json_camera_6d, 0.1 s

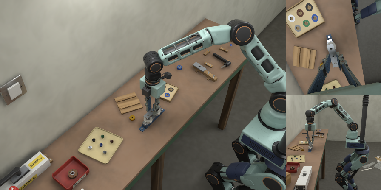R 41 64 1450, 0 68 74, 77 47 -44, 23. Base. Camera 1186, 0 -68 -73
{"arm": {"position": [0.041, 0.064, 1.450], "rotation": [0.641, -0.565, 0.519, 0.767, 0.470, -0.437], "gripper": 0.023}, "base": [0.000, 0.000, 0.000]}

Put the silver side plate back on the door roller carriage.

{"arm": {"position": [0.042, 0.065, 1.452], "rotation": [0.642, -0.565, 0.518, 0.767, 0.470, -0.437], "gripper": 0.001}, "base": [0.000, 0.000, 0.000]}
